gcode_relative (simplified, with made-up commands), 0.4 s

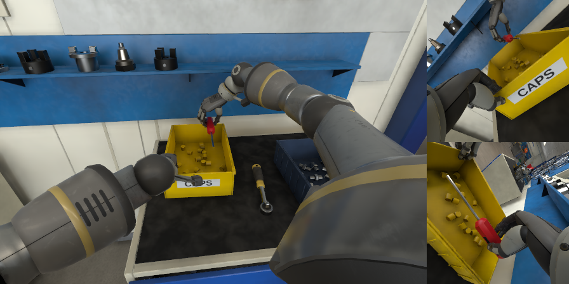R 688 -585 932, 21 -18 -96, 65 76 0, 20, tips 14 24 104, 18 57 105, 4 56 105, -10 55 102, -23 53 91. L 622 -340 881, 22 -22 -95, -67 67 -31, 0, tips 12 -33 104, 20 -43 106, 5 -44 105, -9 -36 47, -18 -35 42. Camera 267 -70 1263, 53 -67 -53, -78 -62 0

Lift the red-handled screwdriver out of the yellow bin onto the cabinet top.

T1 G91 G1 X-4.1 Y-4.5 Z0.8 A0.0 B0.0 C-1.0 S5.3
T1 M100 (thumb) -1.3 -0.2 0.0
